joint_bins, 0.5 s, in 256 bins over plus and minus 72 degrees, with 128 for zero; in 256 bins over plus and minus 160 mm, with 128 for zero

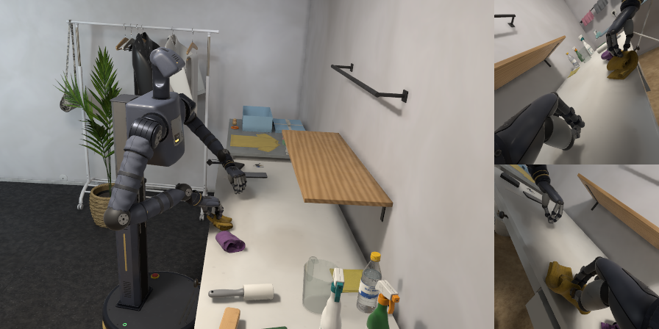R joints -11 38 -49 131 -3 -44 22, 302 -58 155, 21 20 -96, 70 66 29, 2, tips 16 44 122, 20 62 126, 5 61 125, -13 54 122, -28 56 109. L joints -33 64 -11 115 -54 15 93, 350 239 156, 26 -29 -92, -63 68 -39, 0, tips 10 -42 121, 21 -48 125, 4 -51 126, -13 -51 122, -27 -53 109. Torso joints 751. Base. Camera 683 -1699 1042, -14 93 -35, 98 17 6

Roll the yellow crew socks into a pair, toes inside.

161 115 118 127 158 76 119 0 128 128 128 128 128 128 128 128 128 128 128 128 128 128 128 128 128 128 128 128 128 128 0 128 128 128 128 128 128 128 128 128 128 128 128 128 128 128 128 128 128 128
